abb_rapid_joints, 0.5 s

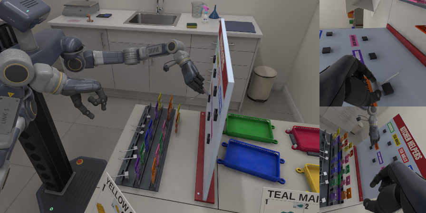R joints 63 95 -30 93 105 -101 -18, 427 -261 391, 29 0 -96, 55 82 17, 15, tips 15 25 125, 15 67 126, 6 43 75, -10 40 66, -21 39 59. L joints 28 86 -60 52 94 -59 -91, 738 145 246, 74 0 -67, 1 100 1, 8, tips 15 -30 124, 15 -62 126, 7 -44 71, -10 -40 63, -21 -40 57. Torso joints 451. Base. Camera 705 -726 788, -15 78 -60, 98 18 0
T_ROB_R: MoveAbsJ [63.2,94.9,-29.8,93.3,104.9,-100.5,-18.2], vmax, fine, tool0;
T_ROB_R: g_MoveTo 15.5;
T_ROB_R: Set_thumb [14.6,25.0,124.6];
T_ROB_R: Set_index [15.3,67.4,125.6];
T_ROB_R: Set_middle [6.1,43.5,74.6];
T_ROB_R: Set_ring [-10.1,40.3,65.8];
T_ROB_R: Set_little [-21.5,38.9,59.4];
T_ROB_L: MoveAbsJ [28.0,86.5,-59.6,52.1,93.6,-59.3,-91.1], vmax, fine, tool0;
T_ROB_L: g_MoveTo 8.3;
T_ROB_L: Set_thumb [15.3,-29.6,124.2];
T_ROB_L: Set_index [15.3,-61.8,125.7];
T_ROB_L: Set_middle [6.5,-43.9,70.7];
T_ROB_L: Set_ring [-9.8,-40.4,62.9];
T_ROB_L: Set_little [-21.0,-39.6,57.0];
Set_torso [450.8];
Set_base [0.0,0.0,0.0];

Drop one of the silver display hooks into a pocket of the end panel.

T_ROB_R: g_MoveTo 15.4;
T_ROB_R: Set_thumb [14.7,24.8,124.7];
T_ROB_R: Set_index [15.1,67.9,125.6];
T_ROB_R: Set_middle [6.0,43.4,74.6];
T_ROB_R: Set_ring [-10.1,40.4,65.6];
T_ROB_R: Set_little [-21.2,39.3,59.2];
T_ROB_L: MoveAbsJ [27.9,85.5,-59.6,53.5,90.7,-54.6,-93.2], vmax, fine, tool0;
T_ROB_L: g_MoveTo 0.0;
T_ROB_L: Set_thumb [15.3,-33.6,123.3];
T_ROB_L: Set_index [15.3,-57.9,124.7];
T_ROB_L: Set_middle [6.5,-43.9,68.6];
T_ROB_L: Set_ring [-9.8,-41.6,60.8];
T_ROB_L: Set_little [-21.0,-39.6,56.0];
Set_base [0.0,0.1,0.0];
